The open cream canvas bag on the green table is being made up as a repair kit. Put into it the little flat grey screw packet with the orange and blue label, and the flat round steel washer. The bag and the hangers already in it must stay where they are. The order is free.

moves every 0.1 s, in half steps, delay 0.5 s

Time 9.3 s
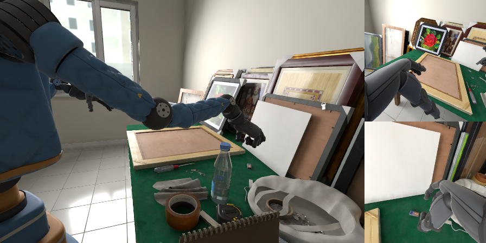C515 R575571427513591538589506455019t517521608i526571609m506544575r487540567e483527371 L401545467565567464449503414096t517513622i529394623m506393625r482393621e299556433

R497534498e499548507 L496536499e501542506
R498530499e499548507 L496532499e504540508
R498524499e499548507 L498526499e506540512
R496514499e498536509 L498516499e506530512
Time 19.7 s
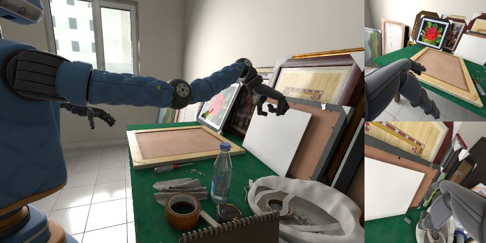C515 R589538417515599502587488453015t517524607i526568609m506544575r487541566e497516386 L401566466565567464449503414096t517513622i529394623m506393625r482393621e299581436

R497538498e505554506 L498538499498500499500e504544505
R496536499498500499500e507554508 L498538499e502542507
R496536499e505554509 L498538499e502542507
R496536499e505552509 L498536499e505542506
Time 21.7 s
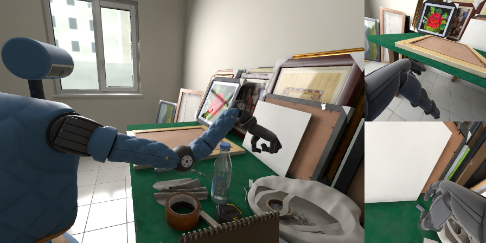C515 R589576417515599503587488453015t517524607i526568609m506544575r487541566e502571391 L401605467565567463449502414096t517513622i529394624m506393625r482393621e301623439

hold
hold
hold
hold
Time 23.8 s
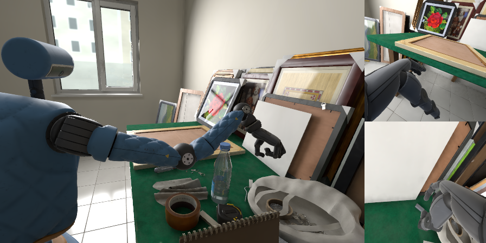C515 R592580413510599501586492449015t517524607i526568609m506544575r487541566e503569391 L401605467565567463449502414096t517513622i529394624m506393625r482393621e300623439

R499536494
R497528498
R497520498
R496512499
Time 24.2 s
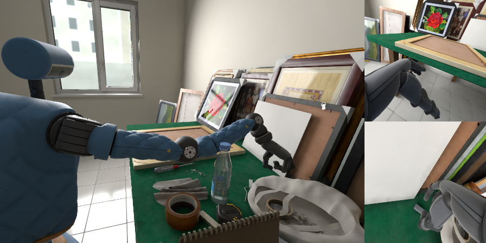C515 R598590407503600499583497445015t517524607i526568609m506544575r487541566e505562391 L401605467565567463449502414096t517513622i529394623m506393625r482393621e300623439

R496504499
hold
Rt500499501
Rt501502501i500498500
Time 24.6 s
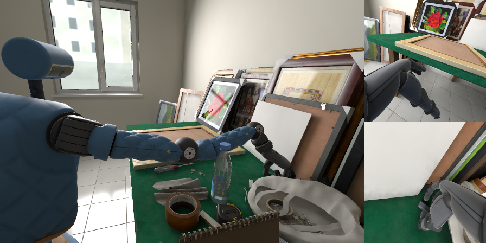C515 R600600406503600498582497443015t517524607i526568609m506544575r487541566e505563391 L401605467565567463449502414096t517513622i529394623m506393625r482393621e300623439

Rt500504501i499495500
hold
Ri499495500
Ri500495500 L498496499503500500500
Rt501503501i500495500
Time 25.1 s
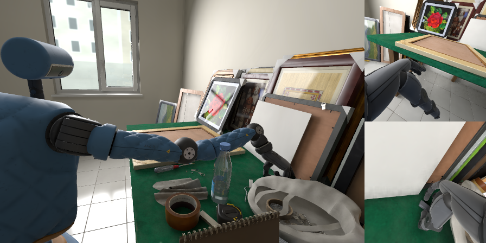C515 R599601406503600499582497443015t517525606i526568609m506544575r487541566e505563391 L401605467565567463449502414096t517513622i529394624m506393625r482393621e300623439

Ri500495500 L498498499500500500500
Rt500504501i499495500
Rt501500500i500499499
Rt501503499i500497498m500500498r500500498
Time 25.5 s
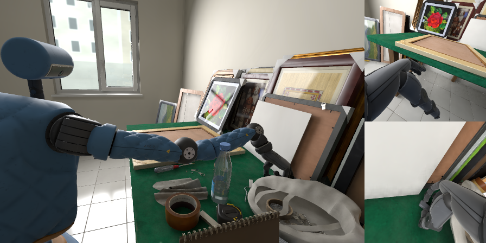C515 R599600406503600499582497443010t517527607i525562609m506544575r487541566e505563391 L401605467565567463449502414096t517513622i529394623m506393625r482393621e300623439

Rt501506498i500495496m500500497r500500497
hold
Rt501507499i500493497m500500497r500500497
Rm500500497r500500497
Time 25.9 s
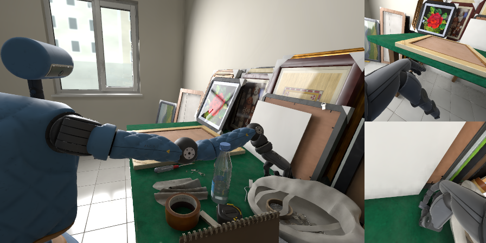C515 R599600406503600499582497443005t517529607i525558609m506544575r487541566e505563391 L401605467565567464449503414096t517513622i529394623m506393625r482393621e300623439

Rm500500497
R497494498m500500497r500500497
R495488496
R495480496m500500497r500501497 L498498499
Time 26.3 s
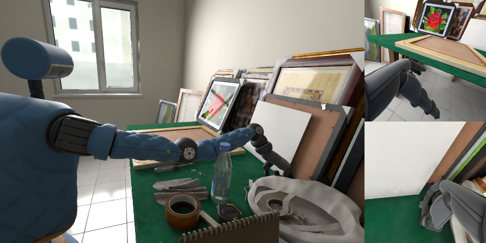C515 R600601406503600499582497443004t517530606i525558608m506544572r487541564e505563391 L401605467565567464449503414096t517513622i529394623m506393625r482393621e300623439

R496472499
R496468499i499493496m500500497r500501498
R494466498
R493462499 L498498499
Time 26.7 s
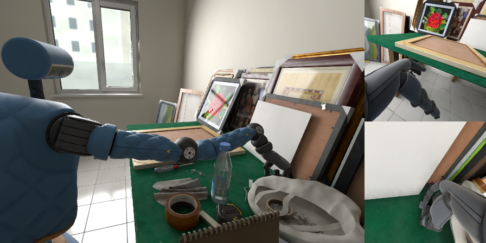C515 R600600406503600498582497443004t517531607i525557609m506544568r487541560e505563391 L401605467565567464449503414096t517513622i529394623m506393625r482393621e300623439

R489458504501498498500t502507497m500501499r500501499
R484458511502496497500
R476462514502494494500
R471470518502494494500
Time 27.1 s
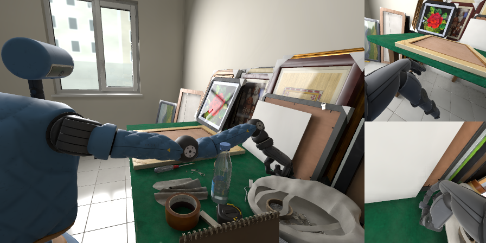C515 R600595406503600498582497443004t517531607i525557609m506544565r487542557e505562391 L401605467565567464449503414096t517513622i529394623m506393625r482393621e300623439

R471478518502494494500
R477484517501494496500
R479488514501496496500
R487492507
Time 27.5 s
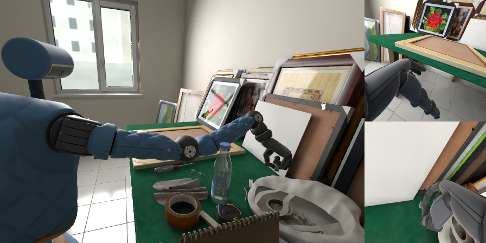C515 R598587408505600499583496445004t517531607i525557609m506545564r486543556e505562391 L401605467565567464449503414096t517513622i529394623m506393625r482393621e300623439

hold
hold
hold
R497494498
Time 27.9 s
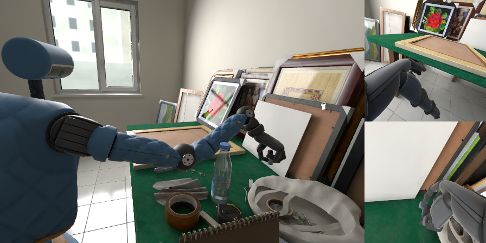C515 R593583411509600500585493449004t517531607i525557609m506545563r486543556e503569390 L401605467565567464449503414096t517513622i529394623m506393625r482393621e300623439

R497486498e499488504 L498490499e503494502
R497474498e495474506 L497476498e502480501
R495460496503500500500e491456505 L497462498e500466500
R495450496e491444505 L497454498501500498500e502456501
R496444499e492436507 L498446499e505456506
R497448500e492438507 L497450500e507456508
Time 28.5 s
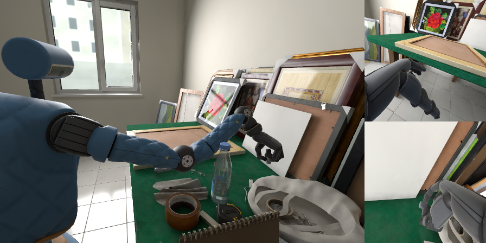C515 R592583413510599501586492449004t517531607i525557609m506545563r486543556e503570390 L401605467565567464449503414096t517513622i529394623m506393625r482393621e300623439

R498456499e492444504 L497458500e502458501
R496460499e492446501 L498462499e501458498
R496458499e492444501 L498460499e500458500
R497460500e492442501 L497460500e500458500
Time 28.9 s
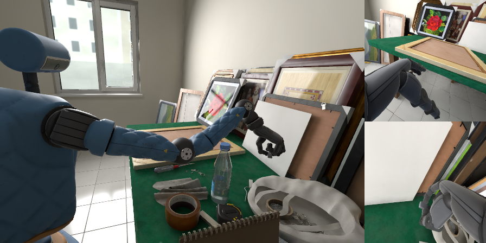C515 R592575412510599502586493449004t517531607i525557609m506545563r486543556e502562390 L401597466565567464449503414096t517513622i529394623m506393625r482393621e301616439

R497460500e492442501 L497462500e500458500
R496458499e493442499 L497462500e500458500
R497460498e493440499 L498460499e500458500
R497460498e492438501 L498460499e500458500
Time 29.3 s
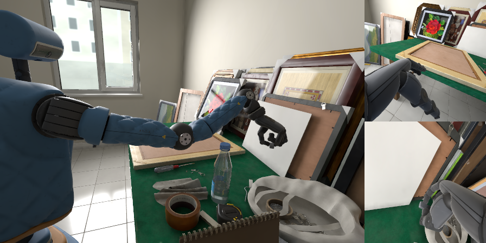C515 R592565412510599502586493449004t517531607i525557609m506545563r486543556e500549391 L401588466565567464449503414096t517513622i529394623m506393625r482393621e301607439

R496460499e492436501 L497462500e500458500
R496462502e493434499 L497464500e498458499
R496464502e493432499 L497466500500500500500e498458499
R496472499498500499500e493434499 L498472499e496458495
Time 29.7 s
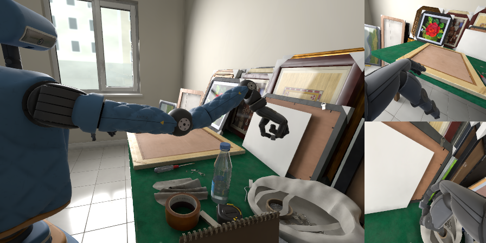C515 R592556412510599502586492449004t517531607i525557609m506545563r486543556e498536390 L401579467565567464449503414096t517513622i529394623m506393625r482393621e300598439

R496482499e494450501 L498482499e496470495
L498494499499500502500
R496498499 L497500500
hold
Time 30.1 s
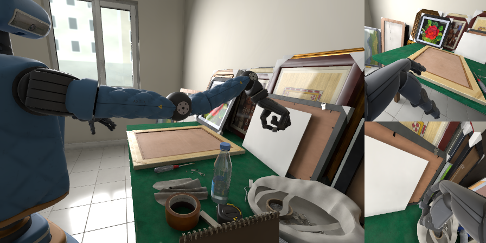C515 R592548412510599502586493449004t517531607i525557609m506545563r486543556e497523390 L401571467565567464449504414096t517513622i529394623m506393625r482393621e300589438

hold
hold
R497498485512498501500
R499502469523498503500
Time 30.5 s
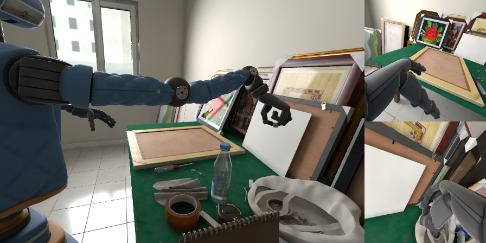C515 R592545413510599501586492449004t517531607i525557609m506545563r486543556e496513389 L401568467564567463449503414096t517513622i529394623m506393625r482393621e299582437

R502518446529498502500
R501534427530496503500
R498544415527494501500
R493548411524492498500
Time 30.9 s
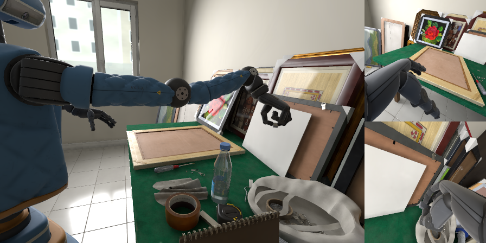C515 R592545413510599501586492449004t517531607i525557609m506545563r486543556e496514389 L401568467564567463449502414096t517513622i529394623m506393625r482393621e299582438

R488552415520490497500
R484552417515488497500
R476554420508486496500
R470556424502486494500
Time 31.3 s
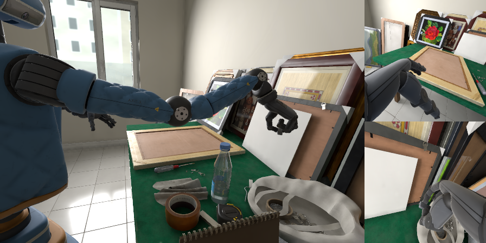C515 R593549405509598518587502450004t517531607i525557609m506545563r486543556e497529379 L401568467564567463449502414096t517513622i529394623m506393625r482393621e299582438

R464560432496484489500
R458564443490482490500
R462564458487482490500
R470562474485482491500
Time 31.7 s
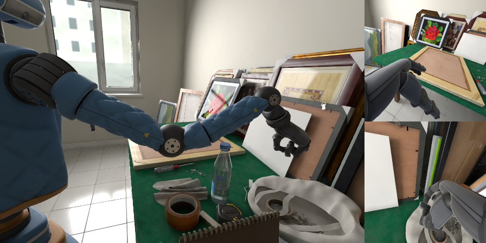C515 R591560387508593536590509457004t517531607i525557609m506545563r486543556e493546363 L401568467564567463449502414096t517513622i529394623m506393625r482393621e299582438

R480556487486486492500
R488546493491492495500
R492536497494494498500
R496524499496496499500t502505498i500495497
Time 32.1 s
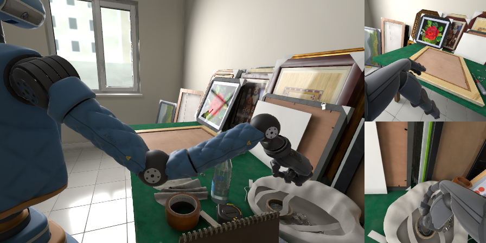C515 R583576369509593536596502471004t517531607i525557609m506545563r486543556e483561352 L401568467564567463449502414096t517513622i529394623m506393625r482393621e299582438

R497510500498498499500t501502499i500498499
Rt500499500i500501500
Rt500499500i500501500
Rt500498500i500502500
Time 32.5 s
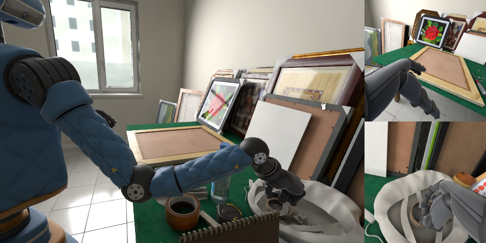C515 R579588365511595528598494481004t517531607i525557609m506545563r486543556e475568348 L401568467564567463449502414096t517513622i529394623m506393625r482393621e299582438

Rt500497500i500502500
Rt500494501i501507499m500500502r500499502
Rt501496500i501506500m500499506r500499505
Rt501500500m500498507r500497506
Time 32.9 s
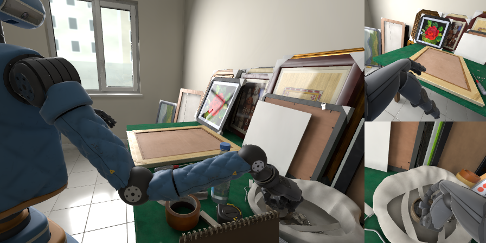C515 R579593365512596526598493483005t517530607i525558609m506545563r486543556e474569348 L401568467564567463449503414096t517513622i529394623m506393625r482393621e299582438

Rm500499507r500498506
Rm500500505r500499505
Rm500501504r500500504
hold
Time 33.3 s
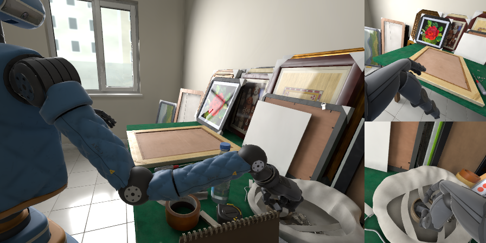C515 R579593365512596526598493483010t516526607i525562609m506545564r486542557e474569348 L401568467564567463449503414096t517513622i529394623m506393625r482393621e299582438

hold
hold
hold
R498496499
